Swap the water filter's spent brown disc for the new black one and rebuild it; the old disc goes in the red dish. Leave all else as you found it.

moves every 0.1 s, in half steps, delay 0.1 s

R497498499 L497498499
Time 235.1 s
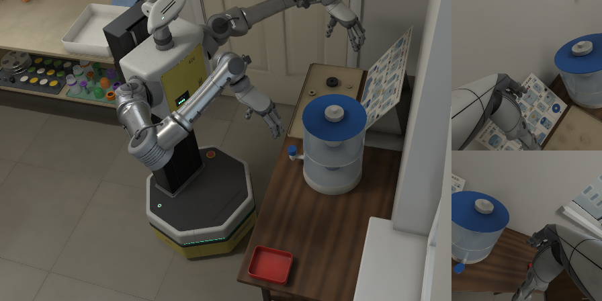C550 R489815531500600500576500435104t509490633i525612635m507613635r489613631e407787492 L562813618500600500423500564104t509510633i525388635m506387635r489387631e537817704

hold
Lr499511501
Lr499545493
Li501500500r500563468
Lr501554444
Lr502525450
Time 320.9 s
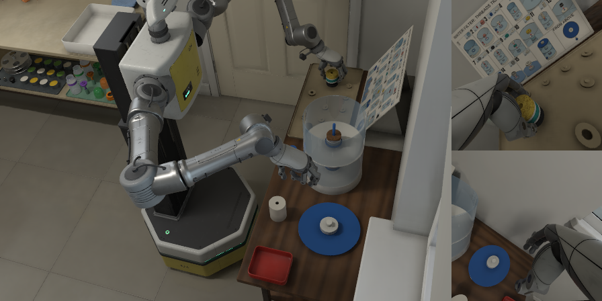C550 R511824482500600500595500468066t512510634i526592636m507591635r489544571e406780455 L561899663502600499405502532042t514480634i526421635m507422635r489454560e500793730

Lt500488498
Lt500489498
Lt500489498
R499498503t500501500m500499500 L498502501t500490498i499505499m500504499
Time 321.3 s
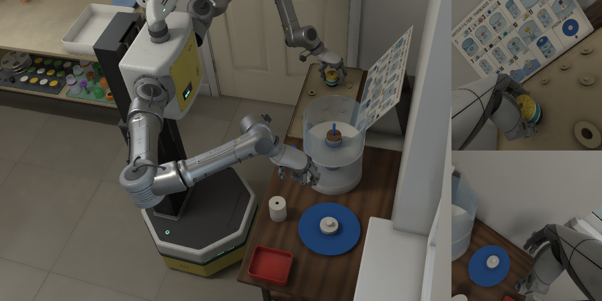C550 R511824482500600500595500468066t512510634i526592636m507591635r489544571e406780455 L561901663502600499405503532042t514480634i526421635m507422635r489454560e500795730

R508498518t501504500i500496500m500496500 Lt500496500i500502500m500502500
R520500542 L498502501t500501500i500499500m500499500
R535500566t500501500i500501500m500499500
R542500583t500505500i500499500m500497500 Lt500501500i500499500m500499500
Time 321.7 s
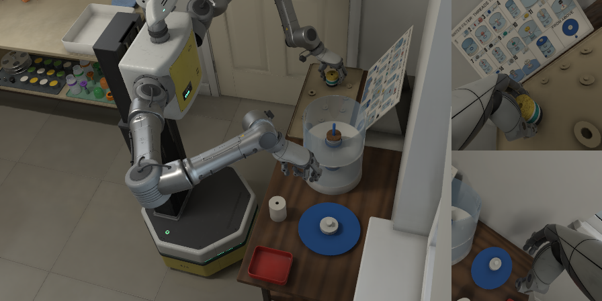C550 R515825489500600500595500468059t512513634i526589636m507588635r489544571e414781456 L561901663502600499405503532045t513481634i526420635m507420635r489454560e501795730

R546500592t500501500m500499500 L501502502494502502500t500501500i500499500
R546498594t500503500i500498500m500498500 L501502502491502503500t500502500i500498500m500498500e497504503
R548498594t500499500i500499500m500501500e599500537 L501500502487500504500t500503500i500497500m500497500
R548500594499500498500 L499500503485500505500
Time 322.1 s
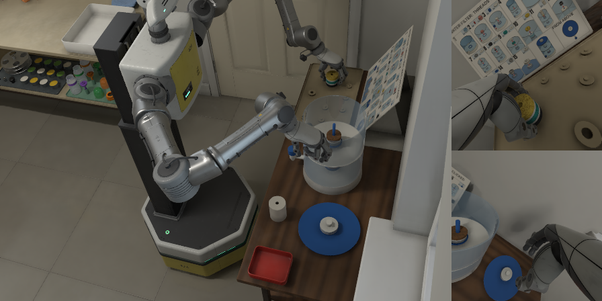C550 R525825508500600500595500467056t513515634i526588636m507587635r489544571e433783461 L561902663500600494405502532049t513483634i526418635m507418635r489454560e500796731

R546500594 L501502502485500505500t500501500i500498500m500498500r500501503
R546500594 L499506503487500504500t500499500r500502505
R548500594 L498502501491500503500i499499500m500499500r500503507
R548500594 Lr500502507
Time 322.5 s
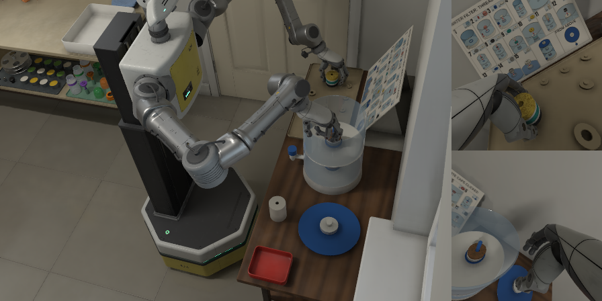C550 R534825525500600500595500467057t513514634i526588636m507588635r489544571e447782468 L562903663497599485405502532051t513484634i526416635m507416635r489455564e498798733

R544510587499500498500 Lm500499500
R539522578 L497498499r500500503
R530538564
R523554549
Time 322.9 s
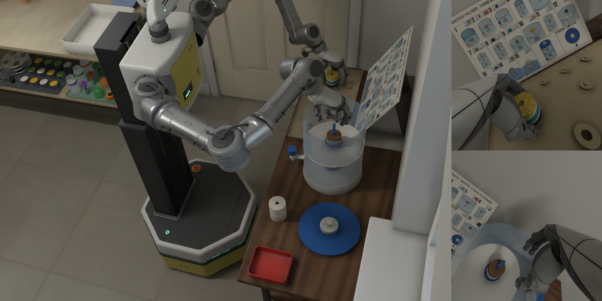C550 R545830544500600499595500467057t513514634i526588636m507588635r489544571e466784483 L562903663497599484405502532052t513483634i525415635m507415635r489457570e497798733

R514570529501500496500
R506578517
R500580506
R498576501
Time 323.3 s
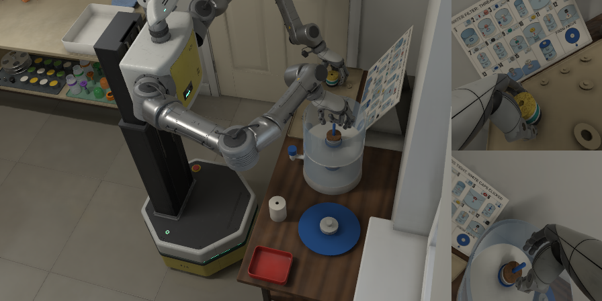C550 R547843549502600499594498467057t513514634i526588636m507588635r489544571e470790486 L562903663497599484405502532052t513483634i525415635m507415635r489457571e497798733

R497562499
R497546499
R496526499
hold
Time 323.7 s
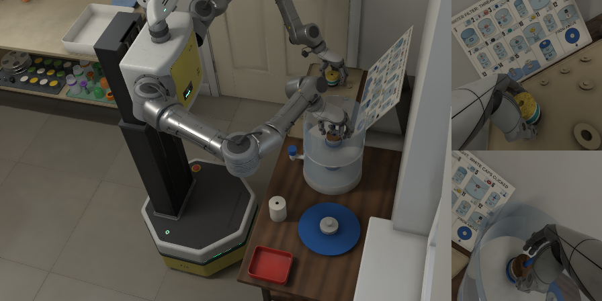C550 R547856549502600499595498467057t513514634i526588636m507588635r489544571e470797486 L562903663497599484405502532052t513483634i525415635m507415635r489457571e497798733

hold
hold
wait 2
R496498495
hold
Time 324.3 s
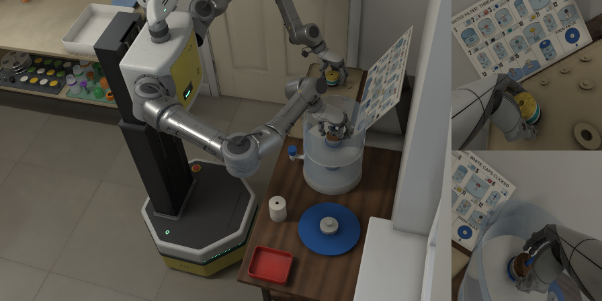C550 R547856549502600500594498467057t513514634i526588636m507588635r489544571e470798486 L562903663497599484405502532052t513483634i525415635m507415635r489457571e497798733

hold
R497498499
hold
Rt500501500i500499500m500499500 Lt500499500i500501500m500501500r500500501
Rt501504500i500495500m500495500 Lt501495500i500504500m500504500
Rt501505500 Li500505500m500505500
Ri500495500m500495500 Lt500501500i500505500m500505500
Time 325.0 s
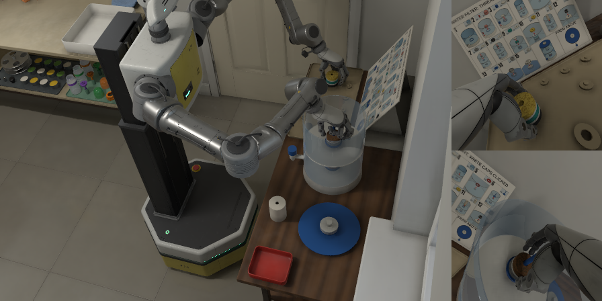C550 R547856548502600500594498467055t513515634i526587636m507586635r489544571e470798486 L562903663497599484405502532050t513482634i525417635m507417635r489457571e497798733

Rt501504500i500494500m500495500 Lt500502500i500505500m500505500
Rt500499500i500494500m500495500 Lt500498500i500501500m500501500
Ri500494500m500495500 Lt501491499i500502499m500501499r500500498
Rt500501500i500498500m500499500 Lt501486498i500503499m500503499r500500497
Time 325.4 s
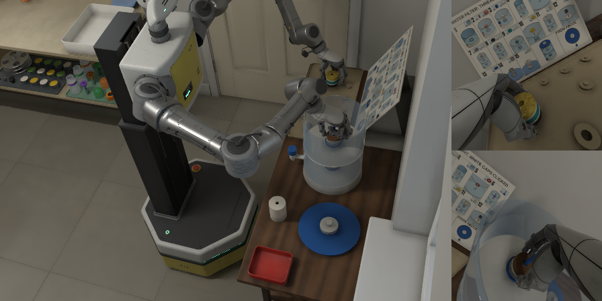C550 R547856548502600500594498467046t513518634i526580636m507580636r489544571e470798486 L562903663497599484405502532045t513483634i526421636m507421635r489457571e497798733

Rt501509499i500498499m500499499r500500499 Lt501486498i499505499m500505499r500500497
Rt501514499i499497499m500497499r500500497 Lt501487498i499507499m500507498r500500497
Rt501515498i499494499m500495498 Lt501487498r500500497
Rt501513498i499493499m500494498r500500497 Lt500488498r500500497
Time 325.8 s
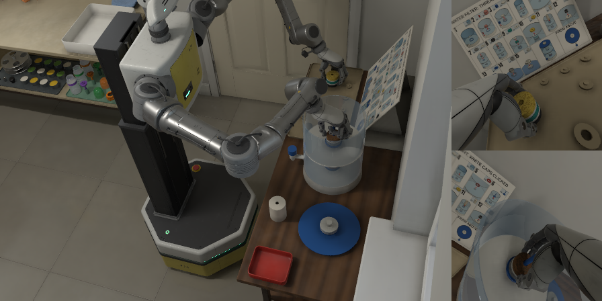C550 R547856548502600499594498467044t513520634i526579636m507580635r489544569e470798486 L562903663497599484405502532042t514479634i525420635m507421635r489457568e497798733

Rt501513498i499491499m500492498r500500497 Lt500487498r500499497
Rt501513498r500500497 Lt500487498r500499497
Rt501513498r500501497 Lt500487498r500499497
Rt501514498i499492498r500501497 Lt500487498r500499497
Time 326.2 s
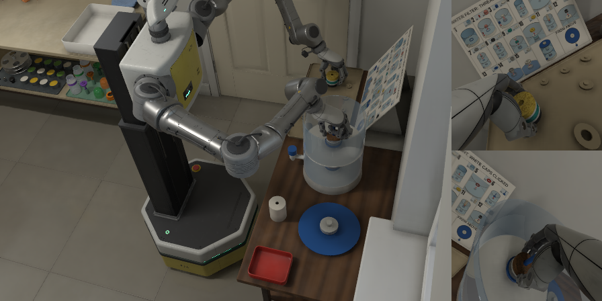C550 R547856548502600500594498467043t513520634i526578636m507579635r489544565e470798486 L562903663497599484405502532042t514480634i526421635m507421635r489456564e497798733

Rt501514498r500501497 Lt500487498
Rt501514498i499493498r500501497 Lt500487498r500499498
Rt501514498 L497496499t500487498r500498499
Rt501514498r500501498 Lt500487498
